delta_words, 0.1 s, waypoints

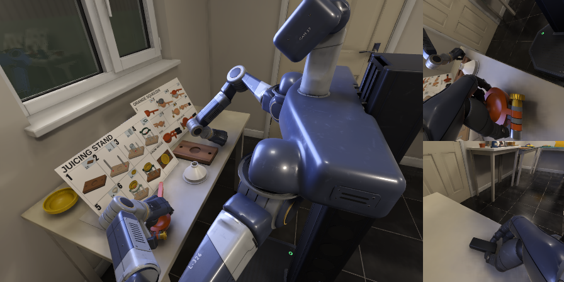R 32 656 964, 5 81 58, 100 0 -8, 9, tips 16 30 124, 15 63 125, 6 45 63, -10 43 55, -22 42 50. L -200 634 438, -22 95 22, -69 0 -72, 52, tips 15 1 125, 16 -89 126, 7 -44 70, -10 -40 62, -21 -40 56. Base. Camera 671, -2 57 82, 100 3 0

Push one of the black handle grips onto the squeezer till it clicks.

R left 1 up 1 cw 1 close 9t501513496i502486496m500500500r500500500l501499501 L near 1 tipaway 0 close 15t501466499i502532496m500500495r500499495l500499497 B500500500
